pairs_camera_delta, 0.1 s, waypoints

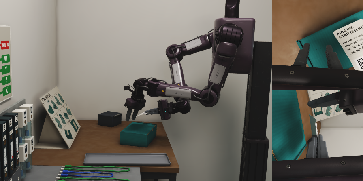R 67 124 1904, -93 19 31, -22 -97 -8, 0. L -30 152 1845, -27 88 39, 72 -9 69, 35. Base. Camera 589, 3 -99 -16

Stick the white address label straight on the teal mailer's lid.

R: position x=-2 y=+27 z=+4 grip=-1 | L: position x=+10 y=-9 z=+46 rotation rx=-0.1 ry=+0.1 rz=+0.2 | base forward=+0 left=+0 turn_left=-0.1
